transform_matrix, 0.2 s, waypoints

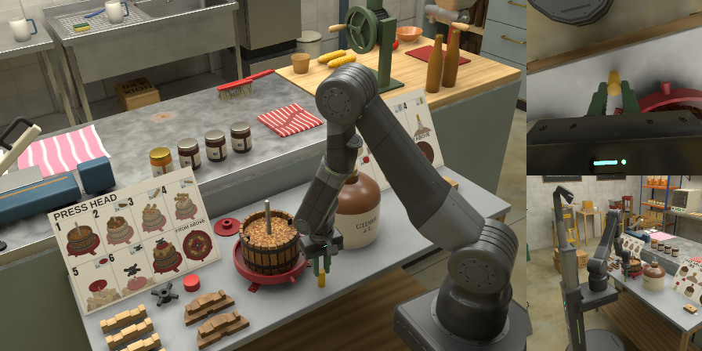R 424 171 820, -1 0 -100, 10 100 0, 21. Base. Camera -474 692 1828, 77 -32 -55, -42 -90 -7
matrix: -0.995 0.099 -0.007 0.424 0.099 0.995 -0.001 0.171 0.007 -0.001 -1.000 0.820; gripper: 0.021
base: 0.000 0.000 0.000

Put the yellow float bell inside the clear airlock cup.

matrix: -0.996 0.091 -0.004 0.424 0.091 0.996 -0.001 0.171 0.004 -0.002 -1.000 0.826; gripper: 0.000
base: -0.001 0.001 -0.001
